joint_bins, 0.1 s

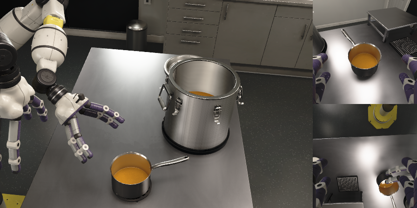R joints 158 35 -128 88 140 -103 -50, 565 -355 458, 0 0 -100, 0 100 0, 202, tips 29 -117 235, 29 116 235, -29 116 235, -29 -116 235. L joints 132 12 -114 111 -116 53 5, 760 -99 238, 77 -29 -57, -36 -93 0, 202, tips 29 117 235, 29 -117 234, -29 -117 234, -29 117 235. Torso joints 552. Camera 1052 -1107 1294, -5 77 -64, 99 11 5

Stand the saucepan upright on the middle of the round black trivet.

128 128 128 128 128 128 128 255 128 128 128 128 128 128 128 128 128 128 128 128 128 128 128 128 128 128 128 255 128 128 128 128 128 128 128 128 128 128 128 128 128
